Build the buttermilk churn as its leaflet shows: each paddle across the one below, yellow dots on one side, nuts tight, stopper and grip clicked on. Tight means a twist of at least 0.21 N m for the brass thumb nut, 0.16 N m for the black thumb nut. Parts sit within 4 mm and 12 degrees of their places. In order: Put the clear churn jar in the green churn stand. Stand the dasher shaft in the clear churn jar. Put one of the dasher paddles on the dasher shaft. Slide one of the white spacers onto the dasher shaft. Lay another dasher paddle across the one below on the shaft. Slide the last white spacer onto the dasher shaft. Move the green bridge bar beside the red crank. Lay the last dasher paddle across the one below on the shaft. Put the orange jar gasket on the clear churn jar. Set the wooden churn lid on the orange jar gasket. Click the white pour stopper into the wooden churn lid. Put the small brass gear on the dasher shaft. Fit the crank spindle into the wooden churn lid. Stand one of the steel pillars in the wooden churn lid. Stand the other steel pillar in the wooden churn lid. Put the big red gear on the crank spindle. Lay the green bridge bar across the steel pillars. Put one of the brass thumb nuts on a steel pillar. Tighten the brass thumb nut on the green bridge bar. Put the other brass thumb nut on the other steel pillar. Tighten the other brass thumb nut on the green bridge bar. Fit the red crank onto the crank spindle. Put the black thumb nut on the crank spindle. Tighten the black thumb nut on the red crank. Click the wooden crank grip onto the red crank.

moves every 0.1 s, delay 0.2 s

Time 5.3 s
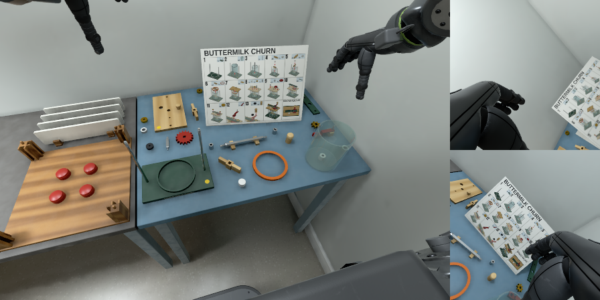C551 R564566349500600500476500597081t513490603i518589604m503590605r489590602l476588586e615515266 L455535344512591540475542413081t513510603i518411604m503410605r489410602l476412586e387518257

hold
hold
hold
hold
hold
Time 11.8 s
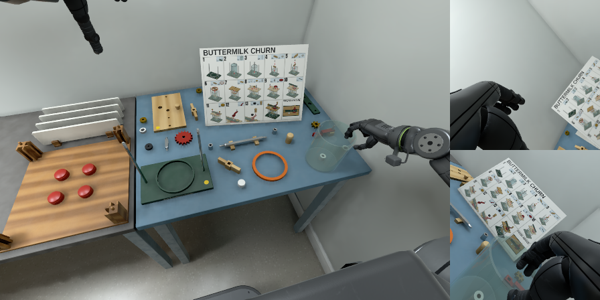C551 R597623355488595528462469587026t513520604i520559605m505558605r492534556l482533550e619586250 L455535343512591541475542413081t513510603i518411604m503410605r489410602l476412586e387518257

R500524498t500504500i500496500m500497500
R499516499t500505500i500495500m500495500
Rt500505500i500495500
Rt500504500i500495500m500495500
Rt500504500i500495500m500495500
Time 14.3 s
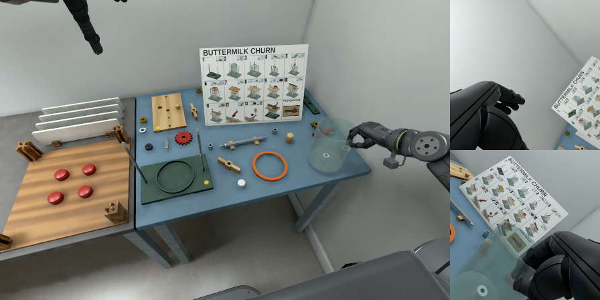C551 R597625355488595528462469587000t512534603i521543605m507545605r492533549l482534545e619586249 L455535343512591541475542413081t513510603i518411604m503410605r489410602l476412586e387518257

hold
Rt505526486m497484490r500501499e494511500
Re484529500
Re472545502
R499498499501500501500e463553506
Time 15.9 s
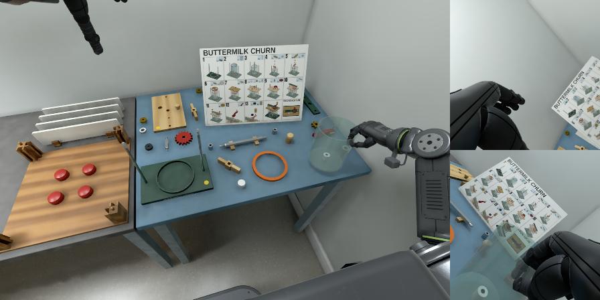C551 R597624355487595528462469587000t513534603i521543605m506545605r491536547l482535543e596613256 L455535343512591541475542413081t513510603i518411604m503410605r489410602l476412586e387518256

R478450499499497501500e517484512
R476446499499497501500e512487519
R477445499499497502500e511486522
R477445499499497502500
R477446499499497502500
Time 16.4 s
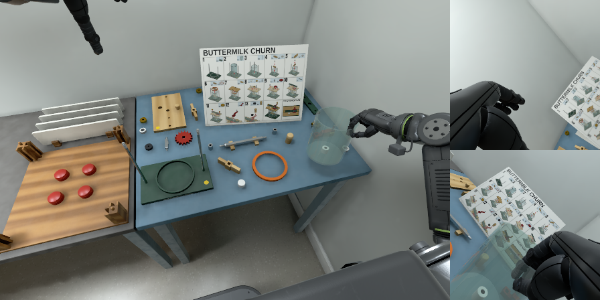C551 R592611355487596526460470587000t513534603i521543605m506545605r491536547l482535543e601608258 L455535343512591541475542413081t513510603i518411604m503410605r489410602l476412586e387518257

R477446499499496501500t507526486m498483489
R477446498499497501500
R477445498499497501500e520464524
R476445498499497502500e521458522
R476446499499497502500e521453521
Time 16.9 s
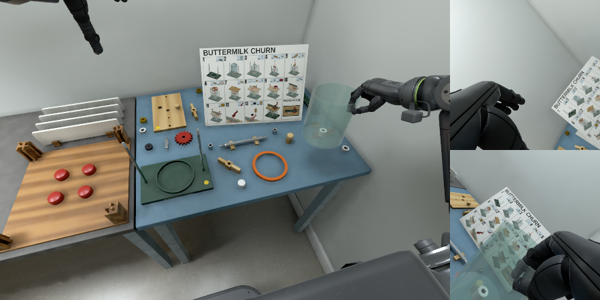C551 R581587355484596523456472585000t513534603i521543605m505545605r491536547l482535543e609596270 L455535343512591541475542413081t513510603i518411604m503410605r489410602l476412586e387518256

R474448499499496502500
R470450499499496502500
R463455498499495502500
R457461498499495502500
R452472497500494503500e504458516
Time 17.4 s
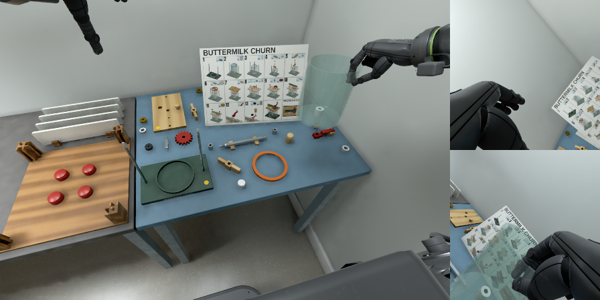C551 R570566356482596519452474584000t514534604i521543605m505544605r491536547l482535543e617576279 L455535343511591541475542413081t513510603i518411604m503410605r489410602l476412586e387517256

R449481497500493503500e492477526
R446489497500492504500e481500534
R443494497500491503500
R441496497501491503500
R441498495501491503500
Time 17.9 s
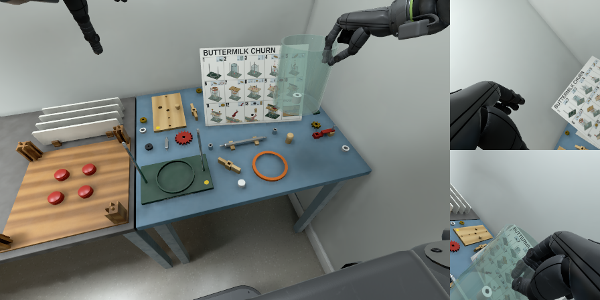C551 R552557355479596516446475581000t514534604i521543605m505544605r491536547l482535543e616565287 L455535343511591541475542413081t513510603i518411604m503410605r489410602l476412586e387517256

R441498494502492503500
R442498493503492503500t505526486i495486493m499485490
R442498492503492502500
R443498491503491502500
R443498491504491503500
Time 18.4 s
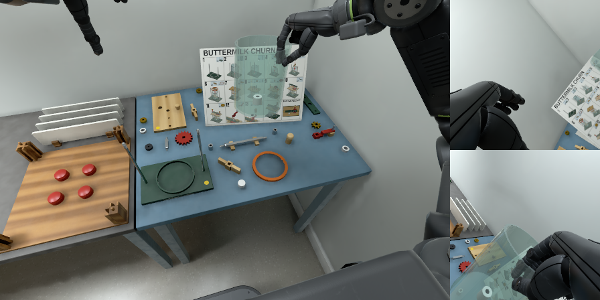C552 R526557353474596514437472573000t514534604i521543605m505544605r491536547l482535543e600571305 L455535343512591541475542413081t513510603i518411604m503410605r489410602l476412586e387517256

R444499490504491503500
R444500489505492503500
R444501487505492503500
R444501485506492503500
R445502484506491503500
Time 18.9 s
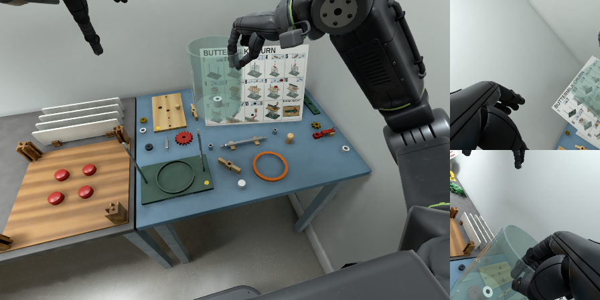C552 R502557350470594515429468563000t514533604i522543605m505544605r491536547l482535543e584574315 L455535343512591540475542413081t513510603i518411604m503410605r489410602l476412586e387517256

R447506484507491503500
R449513484507491503500
R456524486506493503500
R465535488505495503500
R478546492
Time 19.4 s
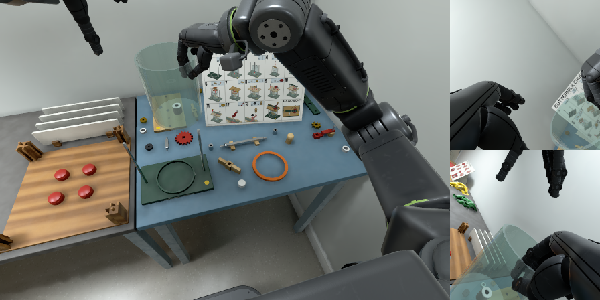C552 R481560345466592518423462552000t514533604i522543605m505544605r491536547l482535543e572576319 L455535343512591541475542413081t513510603i518411604m503410605r489410602l476412586e387517256

R489552495
R497555497t504526486i494485492
R500556498
R501556499
R501556499
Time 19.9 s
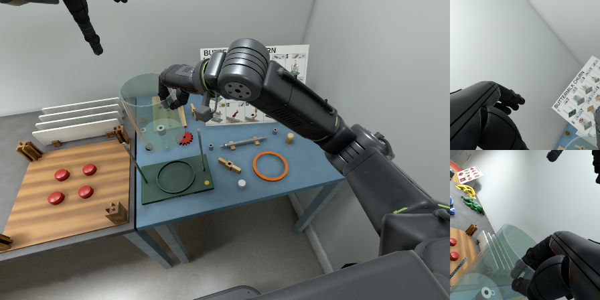C552 R471580342463591520422458547000t513533604i521543605m505544605r491536547l482535543e570591313 L455535343512591541475542413081t513510603i518411604m503410605r489410602l476412586e387517256

R501556499
R501555498
R501555499
R501554498
R501551499
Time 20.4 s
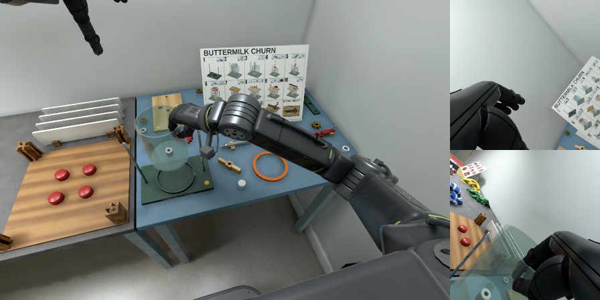C552 R471605343463591520422458547000t513533604i520543605m504544605r491536547l482535543e574601304 L455535343512591541475542413081t513510603i518411604m503410605r489410602l476412586e387518256

R501544498
R501529498
Ri496486493
hold
hold
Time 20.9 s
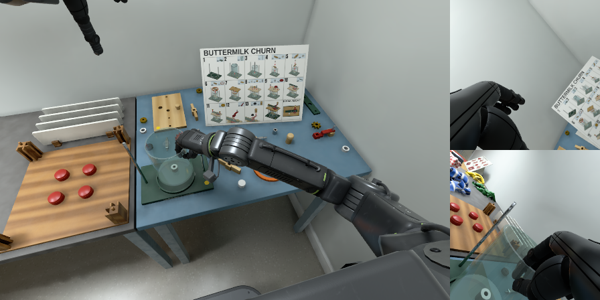C552 R471623343463591520422458547000t513533604i520543605m504544605r491536547l482535543e575607298 L455535343512591541475542413081t513510603i518411604m503410605r489410602l476412586e387518256

hold
hold
hold
R501498499
R502498500
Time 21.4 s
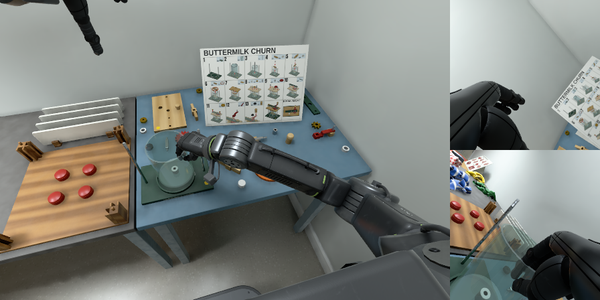C552 R471624342463591520422458547000t513533604i521542605m505544605r491536547l482535543e575607297 L455535343512591541475542413081t513510603i518411604m503410605r489410602l476412586e387518256

hold
hold
Ri494485493
hold
hold
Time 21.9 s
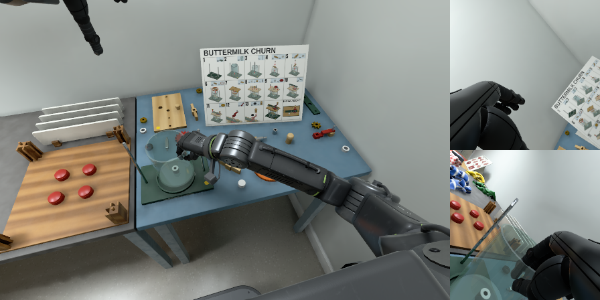C552 R472624343463591520422458547000t513533604i521542605m505544605r491536547l482535543e575607297 L455535343512591541475542413081t513510603i518411604m503410605r489410602l476412586e387518256

R499500496
R497502494
R497504494
R498504496
hold
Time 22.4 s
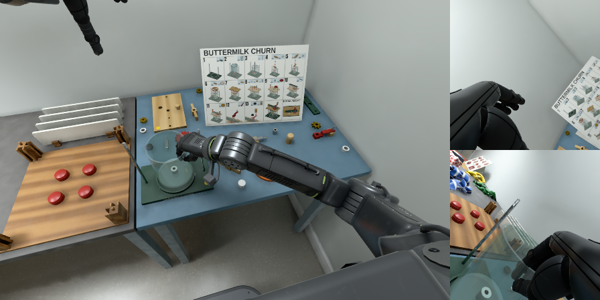C552 R471625342463591520422458547000t513533604i520542605m504544605r491536547l482535543e574608297 L455535343512591541475542413081t513510603i518411604m503410605r489410602l476412586e387518256

hold
hold
hold
R502499498
R503500497
R503502497
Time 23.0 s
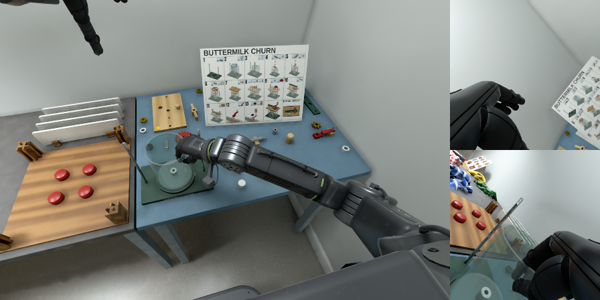C552 R471626341463591520422458547000t513533604i520542605m504544605r491536547l482535543e574608296 L455535343512591541475542413081t513510603i518411604m503410605r489410602l476412586e387518256

R502503498
R501506499
R501509499
hold
hold
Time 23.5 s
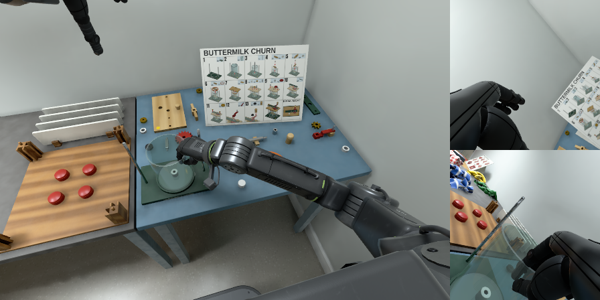C551 R471628341463591520422458547000t513533604i520542605m504544605r491536547l482535543e575609295 L455535343512591541475542413081t513510603i518411604m503410605r489410602l476412586e387518256

hold
R500500499
hold
hold
R500501499500500500500t503514494i497492496m500492495
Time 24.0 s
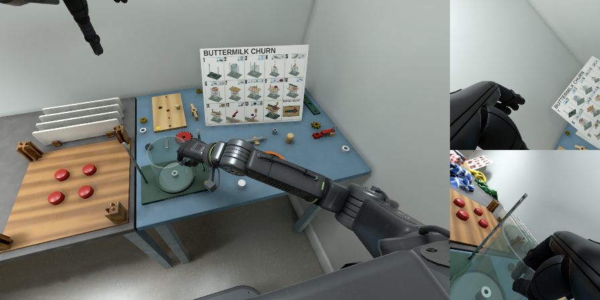C551 R471629341463591520422458547000t513533604i520542605m504544605r491536547l482535543e575609295 L455535343512591541475542413081t513510603i518411604m503410605r489410602l476412586e387518256

Rt501500500i500499500m500499500
Rt500499500i500501500m500501500
Rt500499500i501501500m500502500
Rt500498500i500501500m500502500
Rt500497500i500502500m500502500
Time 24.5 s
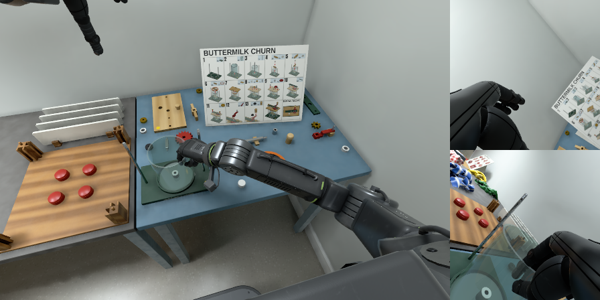C551 R471629341463591520422458547001t512531604i520544606m505545605r491536547l482535543e575609295 L455535343512591541475542413081t513510603i518411604m503410605r489410602l476412586e387518256

Rt500491500i500511500m500508500r500500501l500499502
Ri500513500m500508500r500498505l501498503
Rt500496501i499510499r500499504l501498505
Ri499503500l500499502
Ri500499500r500500502l500500501
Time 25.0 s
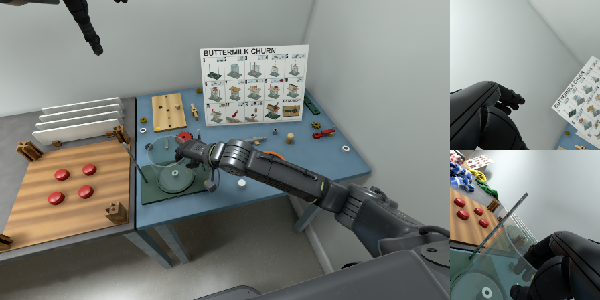C551 R471630341463591520422458547018t512523604i520555606m505553605r491535550l482534545e575609295 L455535343512591541475542413081t513510603i518411604m503410605r489410602l476412586e387518256

Ri500498500l500500501
R500489499
R500471499r500500502
R507458500499501500500t500495500i500504500m500505500l501500501e506485516
R518456501497503501500l501500501
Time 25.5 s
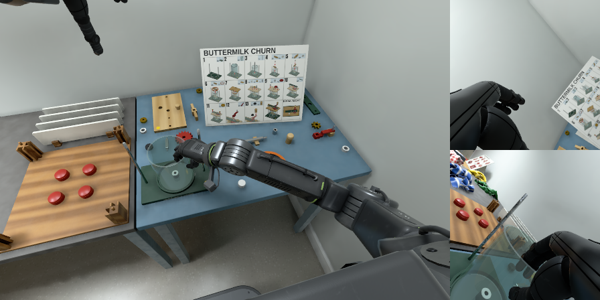C551 R471626341463591520422458547019t512524605i520555605m505555605r491534553l482533548e575608296 L455535343512591541475542413081t513510603i518411604m503410605r489410602l476412586e387518256

R535465503494506501500r500500501l500500501
R551479505491510502500r500500501l500500501
R562491507489512502500l500500501
R568498510487514502500
R568499515486514502500
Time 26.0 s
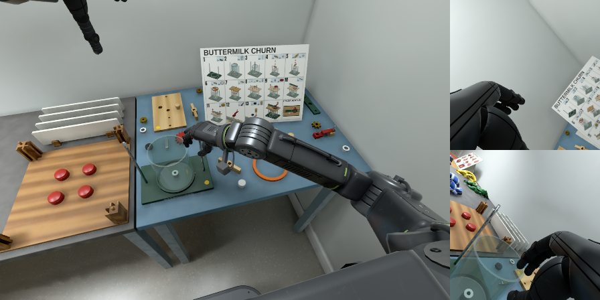C551 R483613342463592517427461556028t512519605i520559605m505560605r491534555l482533549e583602298 L455535343512591541475542413081t513510603i518411604m503410605r489410602l476412586e387517256

R567500521486515502500
R563501529486516502500
R560503536485517501500
R554508541485516501500
R547517545486515501500
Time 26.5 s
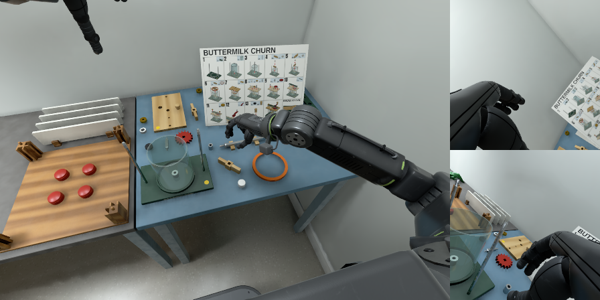C551 R512614352463593505444473579028t512519605i520559605m505560605r491534555l482533550e604589290 L455535343512591541475542413081t513510603i518411604m503410605r489410602l476412586e387517256

R539527547488514502500
R531537547490513501500
R524544546491511501500
R519549544492510501500
R516551543492510501500
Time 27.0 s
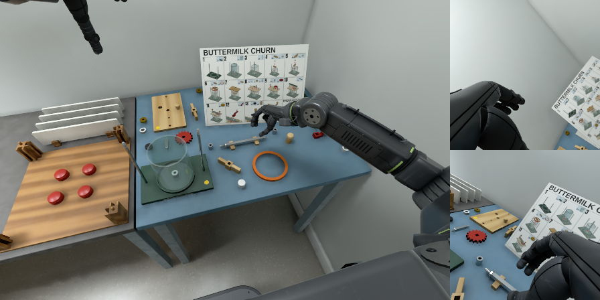C551 R529625371460592495461488591028t512519605i520559605m505560605r491534555l482533550e602590293 L455535343512591541475542413081t513510603i518411604m503410605r489410602l476412586e387517256

R515552542493510500500
R514548539493509500500
R511541533495508500500
R508529523496506499500
R503516512
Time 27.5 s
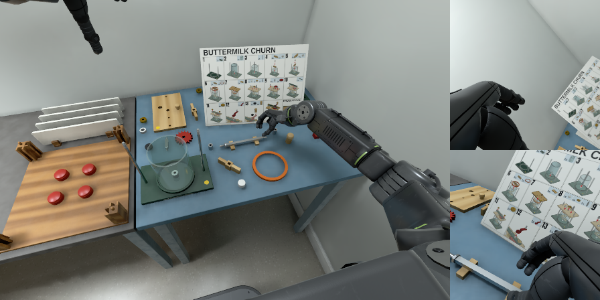C552 R536645388457590490474498596028t512519605i520559605m505560605r491534555l482533550e586596301 L455535343512591541475542413081t513510603i518411604m503410605r489410602l476412586e387517256

R501506504
R499501500501500499500
hold
hold
hold
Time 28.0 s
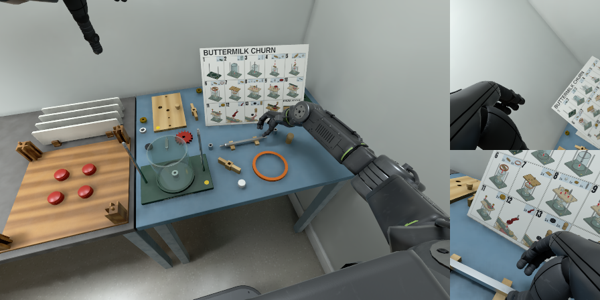C551 R537650392458590490476500597028t512519605i520559605m505560605r491534555l482533550e582596304 L455535343512591541475542413081t513510603i518411604m503410605r489410602l476412586e387517256

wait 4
R499499498
hold
hold
hold
R501510499
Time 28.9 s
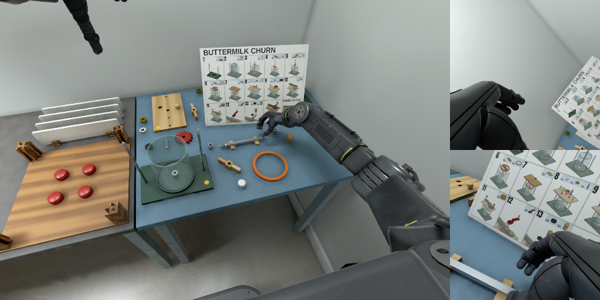C552 R537650392458590490476500597028t512519605i520559605m505560605r491534555l482533550e582597303 L455535343512591541475542413081t513510603i518411604m503410605r489410602l476412586e387517256

R501520499500500501500
R501527499
R500526499t500504500i500497500m500497500
R500517499t500506500i500495500m500495500
Rt500506500
Rt500505500i500495500m500495500
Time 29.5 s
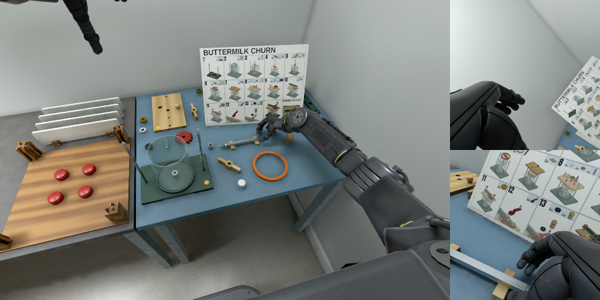C552 R537658392457590489476500597025t512521605i520558605m505559605r491534555l482533550e577599304 L455535343512591541475542413081t513510603i518411604m503410605r489410602l476412586e387517256

Rt500505500i500495500m500495500
Rt500505500i500495500m500495500
R500499499t500505500i500495500m500495500
Rt500505500i500495500m500495500
Rt500501500i500494500m500495500
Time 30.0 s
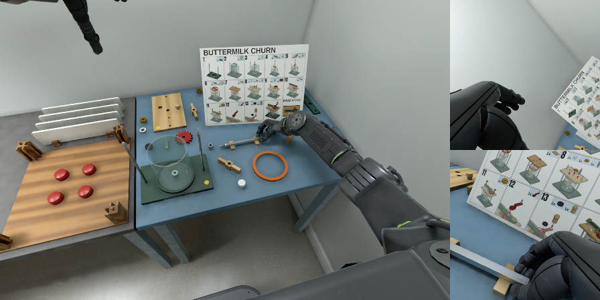C552 R537660392457590490476500597010t512529605i520550605m505551605r491534555l482533550e576599304 L455535343512591541475542413081t513510603i518411604m503410605r489410602l476412586e387517256

Rt501505498i500498499m500498499
Rt501510496i499497498m500497497r500500499l501500499
Rt501513496r500500498l501500498
Ri499496498m500496498
Rt501510497i499495498r500500498l501500498
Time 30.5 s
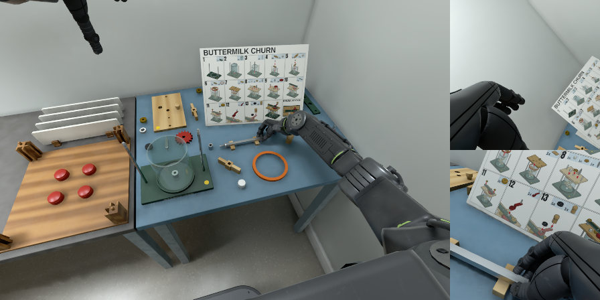C552 R537660392457590490476500597006t513530605i520549605m505549605r491534555l482533549e576599304 L455535343512591541475542413081t513510603i518411604m503410605r489410602l476412586e387517256

R500497499500499498500i499494498r500500498l501500498
R496489500502498491500r500500498
R492478501505497483500
R488471502507496477500m500495498r500500498l500500498
R486468502508495475500
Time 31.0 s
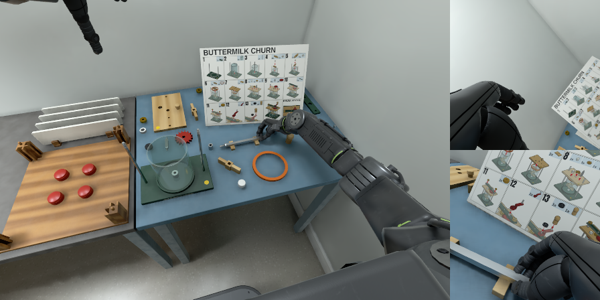C552 R536657392465593490474500597006t513531605i520549605m505549605r491534551l483533546e578598304 L455535343512591541475542413081t513510603i518411604m503410605r489410602l476412586e387517256

R483466502509494474500e500483513
R480466502509492475500r500501498l500501499
R477466502509491475500
R475467502509490476500
R473468500510489476500
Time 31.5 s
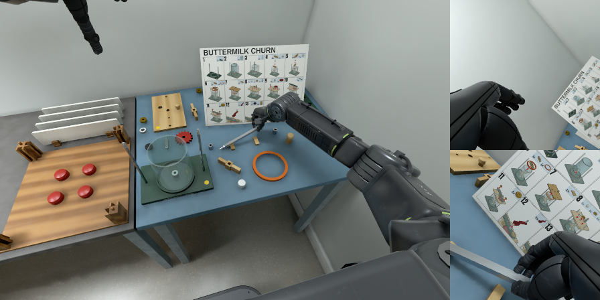C552 R530644394501600501465499594006t513531605i520549605m506549605r492535549l482534544e579592309 L455535343512591541475542413081t513510603i518411604m503410605r489410602l476412586e387517256

R472471498511489477500r500501498l500501499
R470473496512488478500
R469475495512487478500
R468478493513486479500
R469481490513486480500
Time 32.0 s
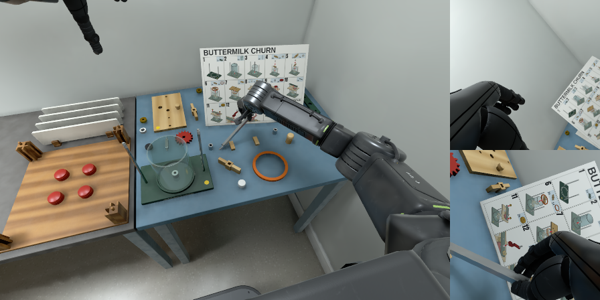C552 R520632394532593520450499587006t513531605i520549605m506549605r492536547l482535543e572588314 L455535343512591541475542413081t513510603i518411604m503410605r489410602l476412586e387517256

R469484487514485481500
R470486485515485482500
R471489482515484483500
R473491480516484484500e494500501
R476494478516483485500
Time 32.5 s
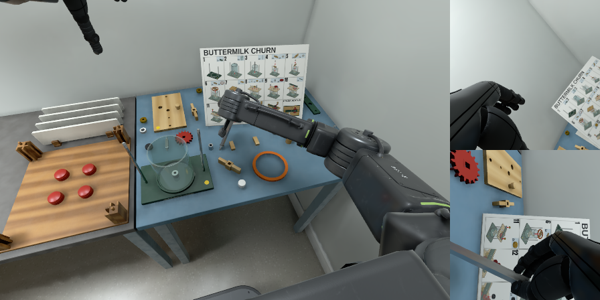C552 R507625391549574546433499574006t513531605i520549605m506549605r492536547l482535543e567588316 L455535343512591541475542413081t513510603i518411604m503410605r489410602l476412586e387517256

R478495476517483486500
R480495476516484487500
R483491477515485488500
R488482484511489492500
R494475491
